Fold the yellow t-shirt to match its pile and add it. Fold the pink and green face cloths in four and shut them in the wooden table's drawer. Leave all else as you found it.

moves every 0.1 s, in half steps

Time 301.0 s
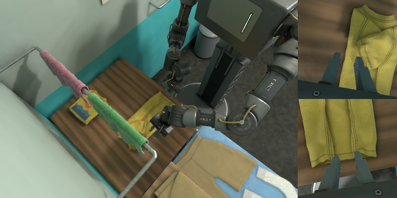C563 R525766391472595483425490565026e541730472 L503762332462592491433480571026e584679315

R488500522500506500500 L472500528500508500500 B500500514
R489500521500506500500 L475500526500506500500 B500500512
R489500518500506500500 L478500523500506500500 B500500511
R492500515500506500500 L482498519500506500500 B500500509
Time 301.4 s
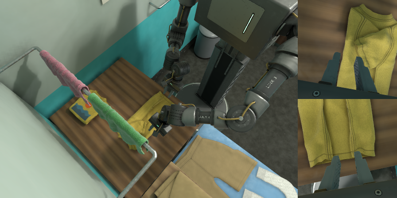C563 R524766392472595483425490566026e540730473 L502762333462592491434480572026e584679319

R494500514 L485500516500504500500 B500500506
R494500511501504501500 L486500515500504500500 B500500503
R494500508 L488500514
R495500507500502500500 L491500508500502500500
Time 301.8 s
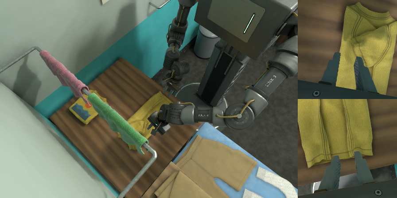C563 R523766393472595484426489567026e540730474 L500762335462592492435480573026e583679321

R497500505 L494500505
R498498504500502500500
hold
R500500500 L500500500
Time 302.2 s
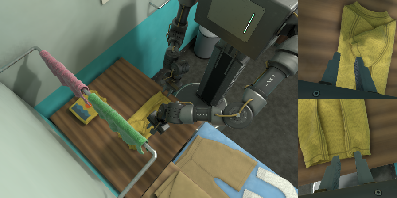C563 R523766394472595484427489568026e540730475 L499762336462592492435480573026e582679321

hold
hold
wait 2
Re478498509
Re462494515
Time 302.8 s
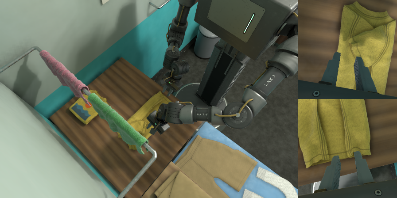C563 R523766394472595484427489568026e539730475 L499762336462592492435479573026e582679322

Re460492515
Re460492512
Re460492509
Re461492505
